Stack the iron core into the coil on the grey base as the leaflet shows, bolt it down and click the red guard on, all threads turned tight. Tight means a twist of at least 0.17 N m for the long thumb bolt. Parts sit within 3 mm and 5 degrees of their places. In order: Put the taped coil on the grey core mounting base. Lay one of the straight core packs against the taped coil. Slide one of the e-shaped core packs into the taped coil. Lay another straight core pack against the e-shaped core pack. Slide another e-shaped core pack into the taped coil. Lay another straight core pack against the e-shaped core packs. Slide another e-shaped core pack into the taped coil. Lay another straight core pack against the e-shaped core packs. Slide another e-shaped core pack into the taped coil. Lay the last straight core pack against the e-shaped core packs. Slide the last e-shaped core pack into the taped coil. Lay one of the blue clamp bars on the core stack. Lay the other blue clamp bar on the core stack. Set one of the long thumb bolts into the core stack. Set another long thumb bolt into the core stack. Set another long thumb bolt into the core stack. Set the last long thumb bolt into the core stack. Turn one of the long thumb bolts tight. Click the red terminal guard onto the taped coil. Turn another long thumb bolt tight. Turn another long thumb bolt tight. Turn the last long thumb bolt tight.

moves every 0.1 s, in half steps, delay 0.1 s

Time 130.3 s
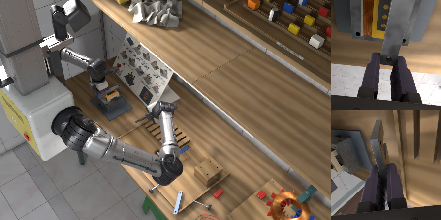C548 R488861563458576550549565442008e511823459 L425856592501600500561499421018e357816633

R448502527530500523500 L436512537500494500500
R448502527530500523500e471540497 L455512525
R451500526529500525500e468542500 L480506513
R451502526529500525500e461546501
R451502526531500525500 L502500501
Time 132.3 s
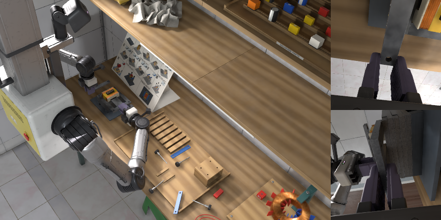C548 R453868584436503577502600498008e474858468 L412859599500600500564500423018e338811635

L529534503
L532538502
L527534502
L517524500
L508516497
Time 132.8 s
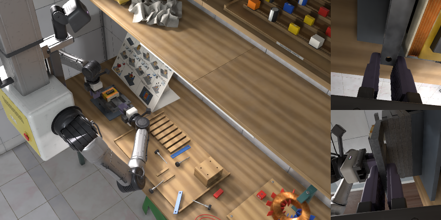C548 R453868584436503577502600498008e474858468 L418867600500600499564500423018e343816633

L503510497
L503506497502500501510
L503502499500500500509
hold
hold
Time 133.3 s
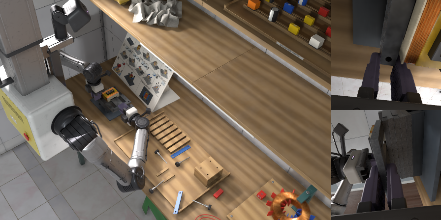C548 R452868584436503577502600498008e474858468 L419869599500600500564500423018e345818632

hold
L501500498
L500496500
L500480500
L499460502499500502500
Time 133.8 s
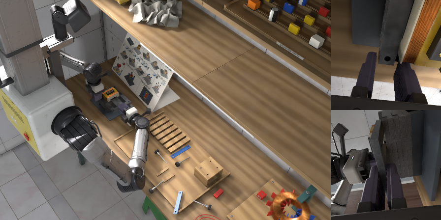C548 R453868584436503577502600498008e474858468 L419868599500600500564500423027e345818632

L506452500495500507500
L514454497490500513540
L525460491485500520540
L534468486482500523540e563490504
L536474484480500522540
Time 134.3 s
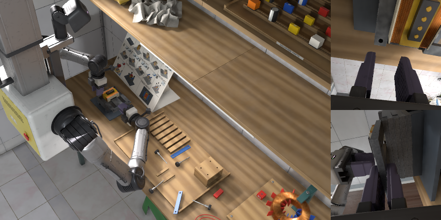C548 R452868584436503577502600498008e474858468 L423857598489599491564500423034e351815634

L532478485483500521540e561488499
L525484486487500516540e549484500
L519490490491500511537e534486501
Le517492500
L503498499497500501500
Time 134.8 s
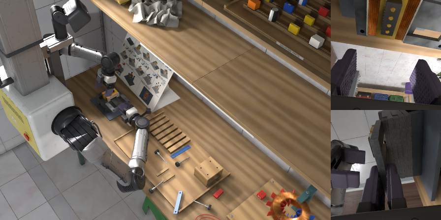C548 R453868584436503577502600498008e474858468 L430852594474594479564500423079e366811634

hold
hold
hold
hold
R499500504501500503500
R499500508
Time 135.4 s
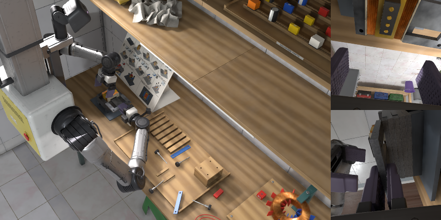C548 R453868584436503577502600498008e474858468 L430852594474594478564500423094e366811634

R497500507
R497498507
R495498507
R496498505
R497498503
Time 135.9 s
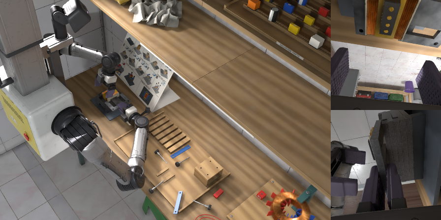C548 R452868586436502577501600498008e473858470 L430852594474594478564500423094e366811634

hold
hold
hold
R491498511
R483498521
R479498526
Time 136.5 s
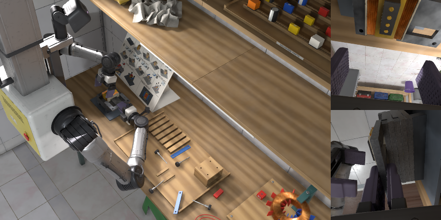C548 R451868587436502577501600498008e472858471 L430852594474594478564500423094e366811634

R482500523
R486500518
R488500513500500500510
R494500509500500500507
hold
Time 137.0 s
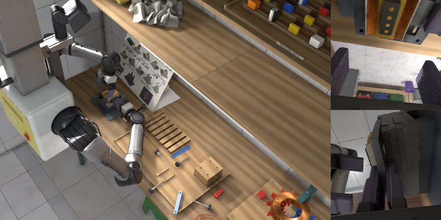C548 R446868592436502577501600498008e470859476 L430852594474594478564500423094e366811634

R500500500
R501500496
R510500485e512496486
R519500475
R515494480
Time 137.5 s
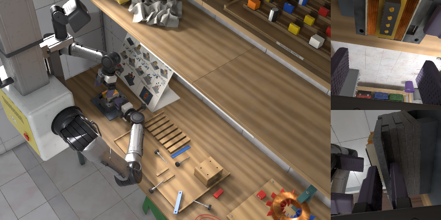C548 R447868592436502577501600498015e471859475 L430852594474594478564500423094e366811634

R503486493
R493490508
R487496516
R486500518
R487500516
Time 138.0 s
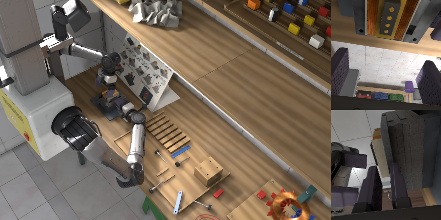C548 R447866590436502577501600498015e472858474 L430852594474594478564500423094e366811634

R489500511
R493500508
hold
hold
R499500502
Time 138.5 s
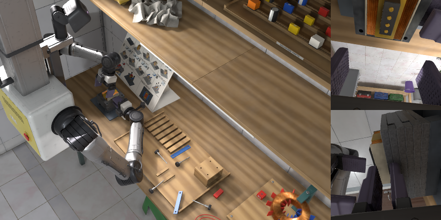C548 R445866593436502577501600498015e471858476 L430852594474594478564500423094e366811634

hold
R501498498 L499498502
R513496484 L491492511
R529494466498500495500 L482486519
R539498445493500486500 L479494520
R547502432487500478511 L483506517
R550504423485500472500e575454427 L492508510
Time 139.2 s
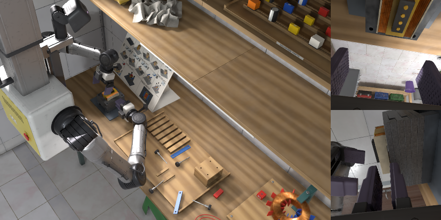C548 R450865586436507576506600496015e476857469 L427850597474594478564500423094e362809636

R552506419484498470500 L499504504
R555506417483498467500
R554508414483496467500
R552508413482496469500 L498500499
R551508415482494469500
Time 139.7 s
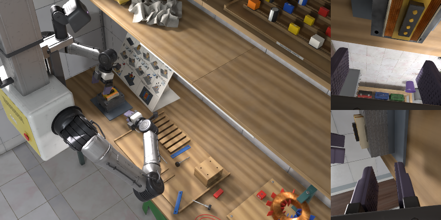C548 R465867564442536573534592482026e494842449 L426852599474594478564500423094e361809636

R551508415482494469500
R554508414482494469500
R555510412482492469500
R555508412481492471500
R554508414481492471500
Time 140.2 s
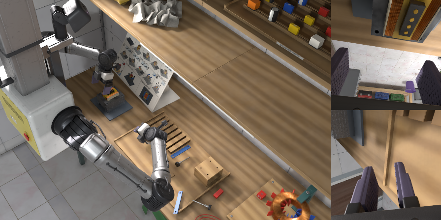C548 R479869540453563561561574470026e503826431 L426852599474594478564500423094e361809636

R554508414480492470500
R555508412479492472500
R555508412479490472500
R553508411479490472500
R555508412479490472500
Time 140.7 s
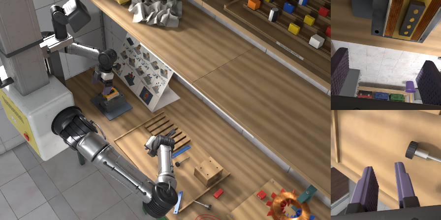C548 R494871516469584544580548464026e505809417 L426852599474594478564500423094e361809636

R555508410478490474500
R555506412478490474500
R555506412476490473500
R555506412476488473500
R555504412476488475500
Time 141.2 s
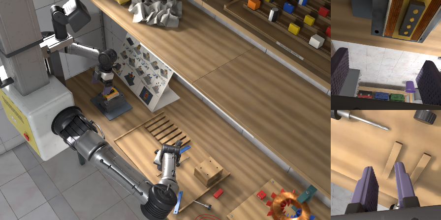C548 R510873492489596524592519466026e503795407 L426852599474594478564500423094e361809636

R555504412475490477500
R553504416477490478500
R548504424478490478500
R537502440483492484500
R525502458487494488500
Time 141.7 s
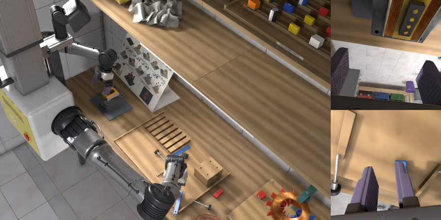C548 R524874469510599502596491475026e500785401 L426852599474594478564500423094e361809636

R515500480
R504500495
hold
R499500502498500499500
hold
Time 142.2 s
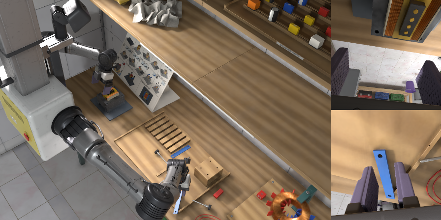C548 R528874463515599497596485478026e500783400 L426852599474594478564500423094e361809636

R500500500
R500500496501500503510
R493502474502500505500
R488504450503500508500
R483506431502502512500
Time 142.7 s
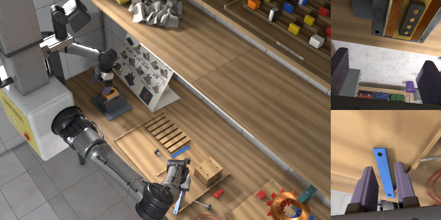C548 R527874461513599497597486478026e499781400 L426851599474594478564500423094e361809636

R482508422503500514500
R482508422503500514500
R485510429504500512500
R489524457501500509500
R496536483
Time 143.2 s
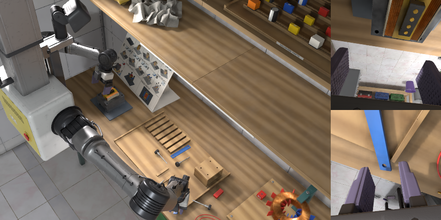C548 R523877442502600500597498478036e495768396 L426852599474594478564500423094e361809636

R496534499
R499524502
R503512499
hold
hold
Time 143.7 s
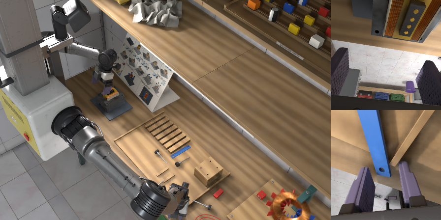C548 R522884439500600500598500478036e497773397 L426852599474594478564500423094e361809636

R497500501500500500464
hold
R500500500
hold
hold
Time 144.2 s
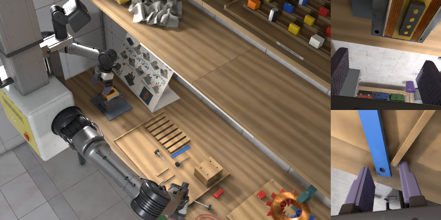C548 R522884439500600500598500478034e497773397 L426852599474594478564500423094e361809636

hold
R494502504502500501500
R497502503
hold
hold
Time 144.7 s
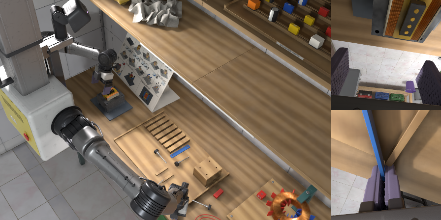C548 R522884439500600500597500478004e496773397 L426852599474594478564500423094e361809636

R500496500
R499478504
R494460510500504500500
R479460537500510500500
R461470564500516500500
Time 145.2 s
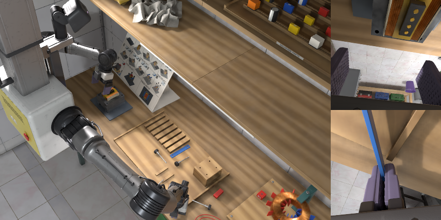C548 R521879440500600500597500476004e496769396 L426852599474594478564500423094e361809636

R448482582500520500500
R445488588502520501500
R445492590502520501500
R443494589500520500500
R443496589500520500500
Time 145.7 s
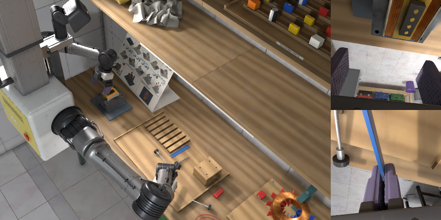C548 R508874461500600500592500460004e498777398 L426852599474594478564500423094e361809636

R443496589500518500500e523576539
R443496589500518500500e522584548
R445496590502518501500e517590554
R443502589502520501500e513594564
R443502589500520500500e513594576
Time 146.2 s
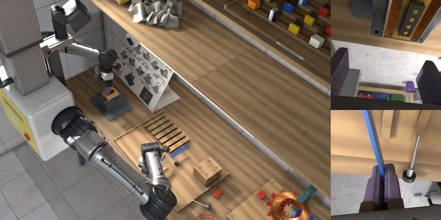C548 R492873485500600500583500444004e503800409 L426852599474594478564500423094e361809636

R445504590500520500500
R445508588500522500500
R454520576500524500500
R465530561502524501500
R481536537502516501500
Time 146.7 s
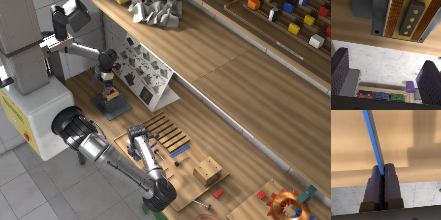C548 R478875509500600500569500428004e504824432 L426851599474594478564500423094e361809636

R492538514
R499528502
R500516500501500498526
R500508500
R500502500500500500500
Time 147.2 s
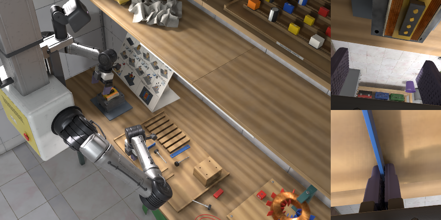C548 R475883514500600500564500423004e501831436 L426852599474594478564500423094e361809636

hold
hold
hold
hold
hold
R503478499 L513504479503500499460
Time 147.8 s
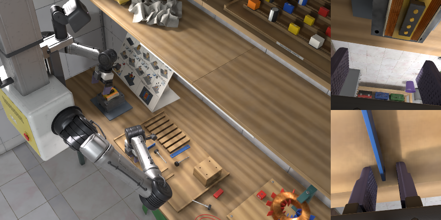C548 R475884514500600500564500423030e500831436 L426852599474594478564500423094e361809636

R506454496 L526510457503500497460
R525442480 L539516434505500493460
R545442464 L547518420506500491500
R558444452 L550520412506500491460
R565444446 L551522411507500492461
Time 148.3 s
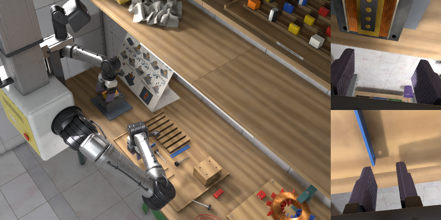C548 R480872510500600500564500423030e504824432 L433854586478596481564500423075e371814632

R566446443 L550522412507500492500
R565448440 L552522413506500491500e574520454
R562450441 L552524413506500491500
R556452447 L552524413506500491500
R543464457 L551524411506500491500
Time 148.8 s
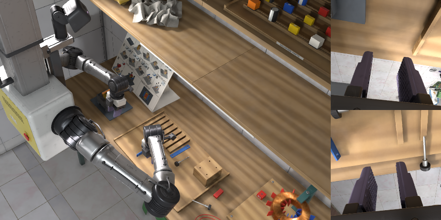C548 R498858495500600500564500423030e506801414 L448861562485598488564500423036e392821619

R529476471 L548524412508500490500
R514488486 L550524414508500490500
L550526414506500491500
R500500500 L550526412506500491500
L550526412506500491500e555504421
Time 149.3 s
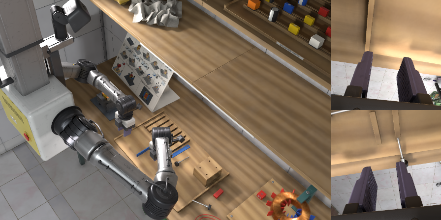C548 R505852488500600500564500423030e504791407 L462868538492600494564500423036e410826600

L548524418506500491500
L545522425506500491500
L534518442505502493500
L523514460
L512508481501500498500
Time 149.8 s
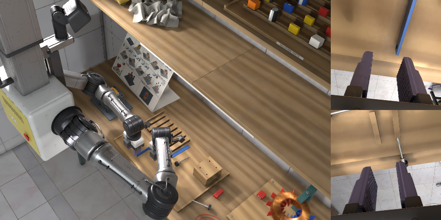C548 R504852488500600500564500423030e504791407 L474874517499600500564500423036e422827580

hold
hold
hold
L514504519
L530510538
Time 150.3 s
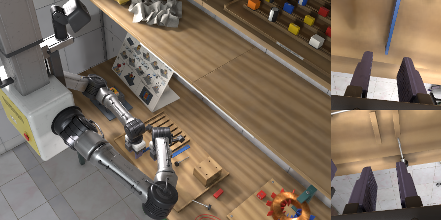C548 R504852488500600500564500423030e504791407 L476875514500600500564500423036e423827577

L534516544
L530518538
L519520527
L509520521
L498512514
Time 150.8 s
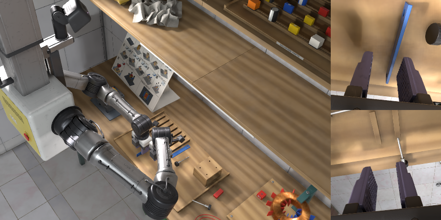C548 R504852488500600500564500423030e504791407 L483879524500600500564500423036e423827579

L494504510e497496514
L493500508
L494496509
L492486499
L489476489
